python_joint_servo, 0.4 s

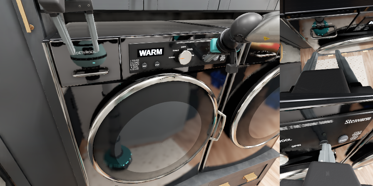R joints -32 120 27 88 -107 40 -125, 568 -460 1403, 77 -28 -57, -35 -94 -1, 0. L joints 146 12 -121 81 -57 68 -124, 483 -8 1494, 50 -9 -86, -5 -100 7, 45. Torso joints 495. Camera 95 -27 1571, 83 -26 -49, -30 -95 0
right.servo_j([-0.564, 2.097, 0.469, 1.538, -1.863, 0.698, -2.180])
right.gripper.move(0.000)
left.servo_j([2.546, 0.208, -2.107, 1.406, -0.987, 1.186, -2.170])
left.gripper.move(0.045)
torso.move(0.495)

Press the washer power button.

right.servo_j([-0.610, 2.131, 0.483, 1.491, -1.839, 0.668, -2.185])
left.servo_j([2.559, 0.217, -2.096, 1.423, -0.979, 1.203, -2.162])
left.gripper.move(0.080)
